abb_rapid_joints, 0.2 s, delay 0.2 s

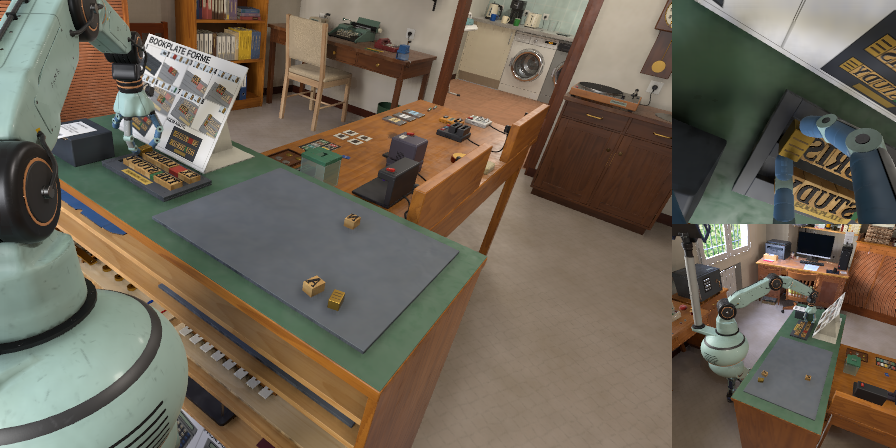R joints 46 54 57 2 59 135, 439 -504 903, 0 -10 -100, -100 2 0, 93, tips 0 -111 126, 23 12 147, -23 13 148. Torso joints 276. Base. Camera -586 164 1412, 43 -74 -51, -81 -57 14
MoveAbsJ [46.4,54.4,57.0,1.9,59.1,134.6], vmax, fine, tool0;
g_MoveTo 93.2;
Set_thumb [0.0,-111.4,126.2];
Set_index [22.7,12.2,147.2];
Set_middle [-23.0,13.5,147.8];
Set_torso [275.7];
Set_base [0.0,0.0,0.0];

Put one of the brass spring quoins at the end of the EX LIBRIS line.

MoveAbsJ [47.3,57.5,52.0,4.9,63.8,132.8], vmax, fine, tool0;
g_MoveTo 78.4;
Set_thumb [0.0,-111.3,126.2];
Set_index [15.5,10.9,145.1];
Set_middle [-15.6,12.8,145.8];
